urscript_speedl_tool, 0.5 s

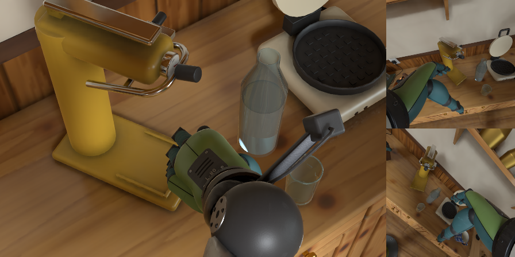R 323 536 537, 0 100 0, -70 0 71, 96, tips 15 -12 123, 21 106 124, 4 106 125, -13 107 122, -28 104 102. L 44 621 377, 31 89 35, 70 4 -72, 96, tips 15 12 123, 21 -106 124, 4 -106 125, -13 -107 122, -28 -104 102. Camera 1042, -1 82 57, 100 1 0

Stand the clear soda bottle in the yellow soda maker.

speedl(in_tool([0.000, 0.000, 0.000, 0.00, 0.00, 0.00]), a=5) # right
rq_move(0) # right
set_thumb([0.000, 0.000, 0.000]) # right
set_index([0.000, 0.000, 0.000]) # right
set_middle([0.000, 0.000, 0.000]) # right
set_ring([0.000, 0.000, 0.000]) # right
set_little([0.000, 0.000, 0.000]) # right
speedl(in_tool([-0.013, -0.079, 0.213, 0.15, 0.58, -0.13]), a=5) # left
rq_move(0) # left
set_thumb([0.000, 0.000, 0.000]) # left
set_index([0.000, 0.000, 0.000]) # left
set_middle([0.000, 0.000, 0.000]) # left
set_ring([0.000, 0.000, 0.000]) # left
set_little([0.000, 0.000, 0.000]) # left
